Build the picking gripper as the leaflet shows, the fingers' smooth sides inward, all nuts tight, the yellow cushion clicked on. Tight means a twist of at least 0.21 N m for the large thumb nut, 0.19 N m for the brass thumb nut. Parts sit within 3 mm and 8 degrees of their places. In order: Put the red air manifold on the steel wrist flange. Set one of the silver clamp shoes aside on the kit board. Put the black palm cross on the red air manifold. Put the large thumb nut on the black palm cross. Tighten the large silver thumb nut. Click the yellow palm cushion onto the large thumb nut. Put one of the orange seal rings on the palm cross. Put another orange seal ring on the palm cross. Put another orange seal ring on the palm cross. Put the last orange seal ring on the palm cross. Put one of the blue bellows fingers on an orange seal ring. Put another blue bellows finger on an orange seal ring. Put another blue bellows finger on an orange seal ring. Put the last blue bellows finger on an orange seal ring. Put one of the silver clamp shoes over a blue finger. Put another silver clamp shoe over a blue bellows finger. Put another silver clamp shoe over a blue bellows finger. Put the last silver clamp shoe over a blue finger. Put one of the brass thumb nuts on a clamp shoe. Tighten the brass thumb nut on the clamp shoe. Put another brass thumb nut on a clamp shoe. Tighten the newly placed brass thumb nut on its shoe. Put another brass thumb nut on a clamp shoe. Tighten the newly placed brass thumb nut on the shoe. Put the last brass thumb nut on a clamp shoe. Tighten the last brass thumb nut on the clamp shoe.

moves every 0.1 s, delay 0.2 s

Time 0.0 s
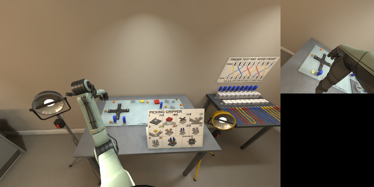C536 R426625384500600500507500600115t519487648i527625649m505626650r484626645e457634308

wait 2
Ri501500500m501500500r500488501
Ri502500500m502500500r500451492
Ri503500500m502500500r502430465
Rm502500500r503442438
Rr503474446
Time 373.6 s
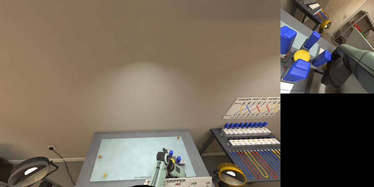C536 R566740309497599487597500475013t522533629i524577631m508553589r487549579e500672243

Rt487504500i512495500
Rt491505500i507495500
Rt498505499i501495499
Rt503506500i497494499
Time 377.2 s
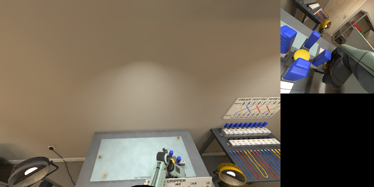C536 R566740309497599487597500475008t521536629i524574631m508553589r487549579e501672243

Rt499498499i503503499
Rt493500500i508501500
Rt488502500i512497500
Rt487504500i511495500
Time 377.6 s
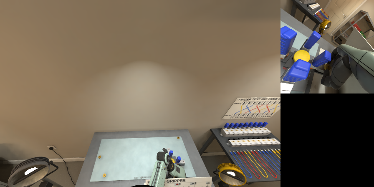C536 R566740309497599487597500475014t521532628i526577630m508553589r487549579e501672243

Rt492505500i505494500
Rt499506500i500494500
Rt504506500i497493499
Rt504506500i496494499
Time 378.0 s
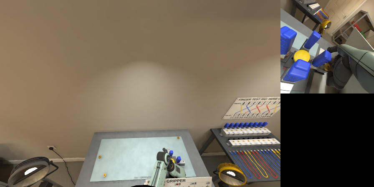C536 R566740309497599487597500475006t507537628i538572631m508553589r487549579e501672243

Rt504503500i497497499
Rt504502499i497498499
Rt505501499i496498498
Rt507501499i496499498
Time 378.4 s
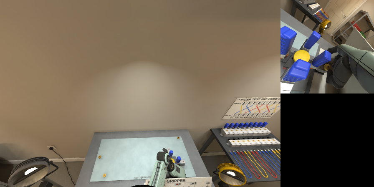C536 R566740309497599487597500475002t509540629i535568631m508553589r487549579e501672243

Rt508501499i495499498
Rt508501498i494499498
Rt508501498i494498498
Rt507502498i495497498
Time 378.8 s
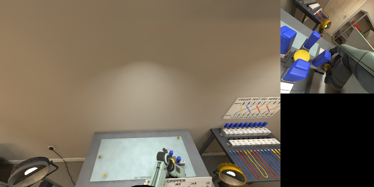C536 R566740309497599487597500475006t515538629i530572631m508553589r487549579e501672243

Rt506502499
Rt503497500i499501500
Rt502496500i500504500
Rt500497499i502504499
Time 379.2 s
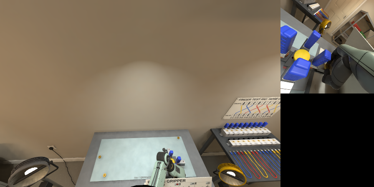C536 R566740309497599487597500475008t521536629i524574631m508553589r487549579e501672243

Rt495499499i506502499
Rt489501500i510498500
Rt487503500i512495500
Rt490505500i508494500
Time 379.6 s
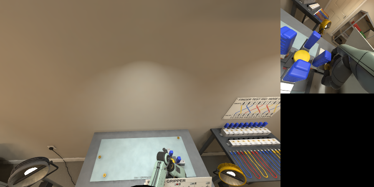C536 R566740309497599487597500475014t519533628i528577630m508553589r487549579e501672243

Rt496505500i502494500
Rt502506500i498494499
Rt504506499i496494498
Rt505504500i497496499
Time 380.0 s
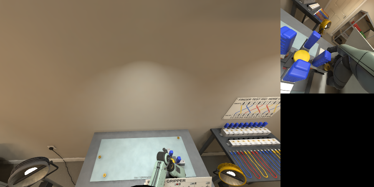C536 R566740309497599487597500475005t507538629i537570631m508553589r487549579e501672243

Ri497497499
Rt505502499i497498499
Rt506501499i496499499
Rt507501498i494499498
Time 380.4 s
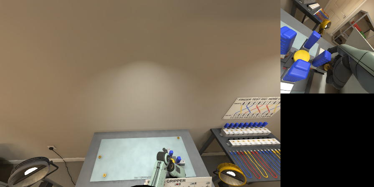C536 R566740309497599487597500475002t510540629i535569631m508553589r487549579e501672243

Rt508501498i494499498
Rt508501498i494498498
Rt508501498i495497498
hold
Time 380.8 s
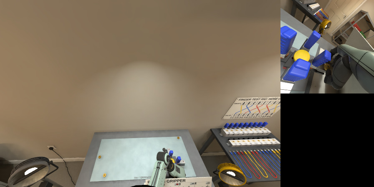C536 R566740309497599487597500475006t516538629i529573631m508553589r487549579e501672243

Rt503498500i498500499
Rt502497500i500503500
Rt501496500i500504500
Rt498498500i504503500
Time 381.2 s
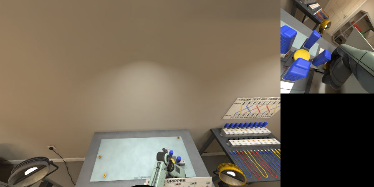C536 R566740309497599487597500475009t521535629i524574631m508553589r487549579e501672243

Rt491500500i508500500
Rt487502500i512496500
Rt488504500i510494500
Rt494505499i505494499
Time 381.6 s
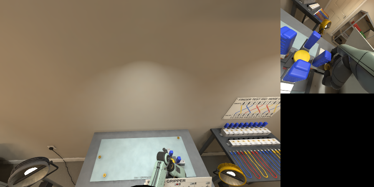C536 R566740309497599487597500475013t516533629i530577631m508553589r487549579e501672243

Rt500506499i500494498
Rt504507499i497494498
Rt505505500i496495499
Rt504503500
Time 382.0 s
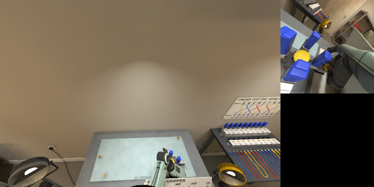C536 R566740309497599487597500475003t508539628i537569630m508553589r487549579e501672243

Rt504502499i497498499
Rt505501499i496498499
Rt507500499i495499499
Rt508501499i494499498
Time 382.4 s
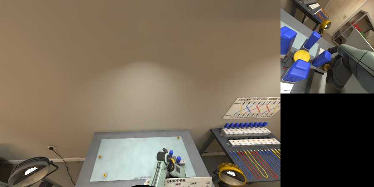C536 R566740309497599487597500475002t510540629i534569631m508553589r487549579e501672243

Rt508501499i494499498
Rt508501498i495498498
Rt507502498i496497498
Rt504498499i497500499
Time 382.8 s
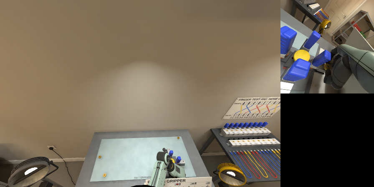C536 R566740309497599487597500475007t517537629i527573631m508553589r487549579e501672243

Rt503497500i499502500
Rt502496500i501504500
Rt499498500i502503500
Rt494499500i507501500
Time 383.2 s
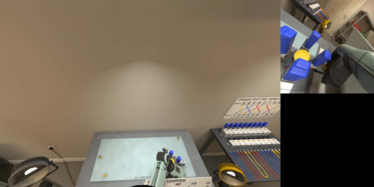C536 R566740309497599487597500475011t522534629i524575631m508553589r487549579e501672243

Rt488502500i510497500
Rt487504500i512495500
Rt491505500i507494500
Rt498505500i502494499
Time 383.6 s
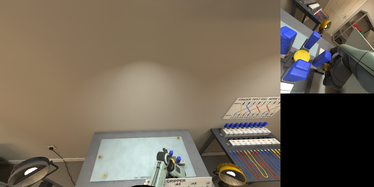C536 R566740309497599487597500475012t513534629i533576631m508553589r487549579e501672243

Rt503506499i497494498
Rt504506499i496494498
Rt504504499
Rt504502499i497498499
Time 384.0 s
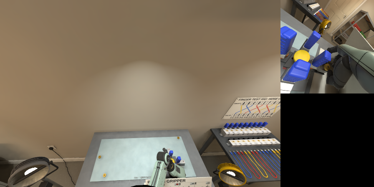C536 R566740309497599487597500475002t509540629i536568630m508553589r487549579e501672243

Rt505501499i496498499
Rt506501499i495499499
Rt507501499i495499499
Rt508501498i495499498
Rt509501498i495498498
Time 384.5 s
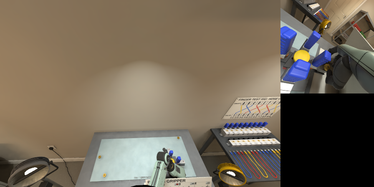C536 R566740309497599487597500475004t512538629i533570631m508553589r487549579e501672243

Ri495497498
Rt506502499
Rt503498500i498501499
Rt502496499i500504499
